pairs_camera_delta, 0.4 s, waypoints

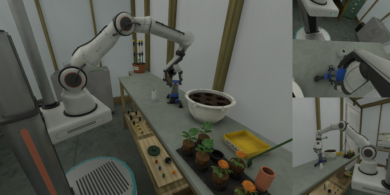R 208 -102 967, 31 91 27, -88 16 46, 50, tips 24 30 177, 35 99 178, 9 102 177, -14 61 80, -32 59 72. Base. Camera 455, -2 -91 -41

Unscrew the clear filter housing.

position x=+1 y=-1 z=+2 rotation rx=-0.5 ry=+2.5 rz=+0.2 grip=+7 thumb thumb_x=-2 thumb_y=-4 thumb_z=+0 index index_x=-1 index_y=+6 index_z=-1 middle middle_x=+0 middle_y=+6 middle_z=+0 ring ring_x=-1 ring_y=+0 ring_z=+1 little little_x=+1 little_y=+0 little_z=+0 | base forward=+0 left=+0 turn_left=+0.0
